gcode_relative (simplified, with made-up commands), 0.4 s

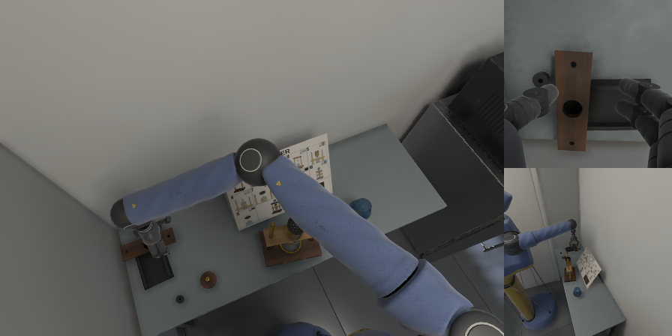R 805 215 106, -1 -1 -100, -97 22 1, 75, tips 0 -50 177, 15 48 178, -15 48 178. Base. Camera 322 87 1342, 39 -25 -89, -56 -83 -1

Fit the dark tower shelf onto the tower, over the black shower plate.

G91 G1 X32.0 Y50.9 Z-28.7 A0.0 B0.0 C0.0 S76.1
